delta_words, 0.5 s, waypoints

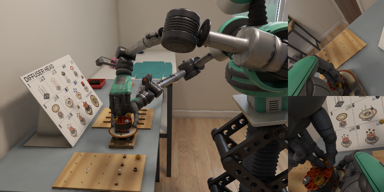R -87 417 845, -9 50 -86, -100 -2 9, 46, tips 17 5 124, 15 88 126, 6 44 74, -10 40 66, -21 39 59. L -106 365 844, 0 100 0, 16 0 99, 5, tips 15 -37 123, 24 -58 124, 6 -56 124, -10 -43 56, -22 -42 51. Base. Camera 1296, -1 34 94, 100 2 0

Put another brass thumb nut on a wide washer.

R down 4 tipright 1 close 1t498500500i498499500m500500500r500500500l500500500 L near 4 cw 70 tipright 1 close 5t501489496i499505499m500504499r500500500l500500500 B500500500
